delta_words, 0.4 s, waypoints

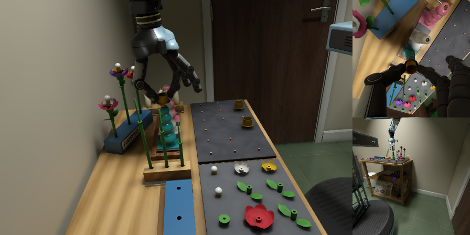R -65 265 669, 4 100 2, 89 -5 45, 24, tips 0 -24 175, 30 94 176, 0 23 177, -30 95 176. Base. Camera 1252, -4 46 89, 100 10 0

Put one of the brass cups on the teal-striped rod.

R down 1 cw 41 close 15t500507498i500500500m500487496r500500500 B500500500
